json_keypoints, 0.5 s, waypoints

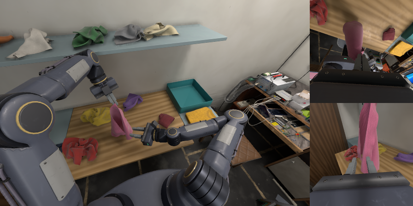R 380 6 1000, 50 83 -24, 86 -51 -1, 30. L 478 64 1151, -25 -24 -94, 36 -92 14, 2. Base. Camera 49 -23 1572, 65 -19 -73, -28 -96 0
{"right": {"points": [320.4, -94.3, 1029.4, 358.5, 18.5, 1000.4, 401.1, -6.9, 1000.1]}, "left": {"points": [507.8, 92.2, 1263.4, 482.0, 53.5, 1152.2, 474.2, 73.6, 1149.2]}, "base": [0.0, 0.0, 0.000]}

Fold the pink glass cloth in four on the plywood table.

{"right": {"points": [307.1, -35.2, 1049.4, 369.9, 65.9, 1020.3, 405.6, 31.4, 1020.1]}, "left": {"points": [508.0, 93.2, 1263.3, 481.8, 55.4, 1152.0, 474.6, 73.9, 1149.2]}, "base": [0.2, -0.1, 0.000]}
